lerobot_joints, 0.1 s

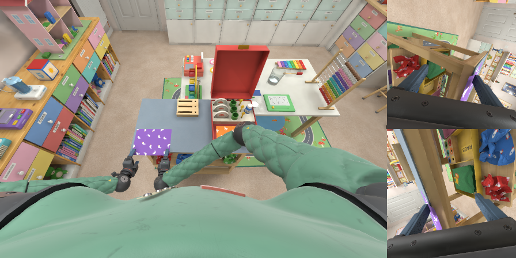R joints 44 3 -125 92 -16 -99 34, 440 169 725, 87 0 -49, -49 0 -87, 96. L joints 14 63 -87 108 -55 -58 34, 440 380 726, 87 -1 -50, 50 0 87, 94. Torso joints 911. Base. Head 0 60. Camera 124 6 1653, 49 0 -87, 0 -100 0
{"right_j1.pos": 44.1, "right_j2.pos": 3.2, "right_j3.pos": -124.9, "right_j4.pos": 92.3, "right_j5.pos": -15.8, "right_j6.pos": -99.3, "right_j7.pos": 34.2, "right_grip.pos": 87, "left_j1.pos": 14.3, "left_j2.pos": 63.1, "left_j3.pos": -87.4, "left_j4.pos": 108.4, "left_j5.pos": -54.6, "left_j6.pos": -58.2, "left_j7.pos": 33.8, "left_grip.pos": 86, "t1.pos": 911.1, "forward.pos": 0.0, "left.pos": 0.0, "turn_left.pos": 0.0, "pan.pos": 0.0, "tilt.pos": 60.2}

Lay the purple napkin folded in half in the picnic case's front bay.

{"right_j1.pos": 44.4, "right_j2.pos": 3.5, "right_j3.pos": -124.6, "right_j4.pos": 93.0, "right_j5.pos": -15.3, "right_j6.pos": -99.3, "right_j7.pos": 33.7, "right_grip.pos": 79, "left_j1.pos": 14.4, "left_j2.pos": 63.3, "left_j3.pos": -87.2, "left_j4.pos": 108.9, "left_j5.pos": -53.7, "left_j6.pos": -58.8, "left_j7.pos": 32.9, "left_grip.pos": 80, "t1.pos": 910.7, "forward.pos": 0.0, "left.pos": 0.0, "turn_left.pos": 0.0, "pan.pos": 0.0, "tilt.pos": 60.2}
